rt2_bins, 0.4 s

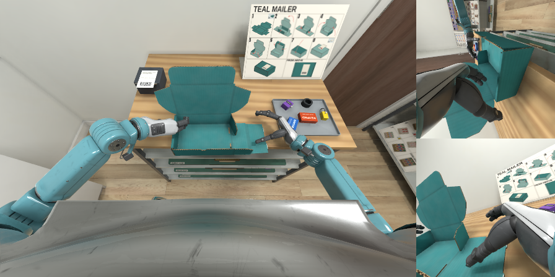R 440 -202 51, 18 93 -33, 96 -8 27, 96, tips 15 -13 123, 21 106 124, 4 106 125. L 437 133 96, 76 -1 -65, 1 100 0, 82, tips 15 1 124, 21 -97 126, 4 -94 125. Base. Head 0 62. Camera 124 0 548, 47 0 -88, 0 -100 0

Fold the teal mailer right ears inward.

0 102 130 127 122 120 149 19 128 135 129 128 116 129 128 121 128 127 118 128 128 149 128 41 128 128 128 128 129 128 128 128 128 128 128 128 128 128
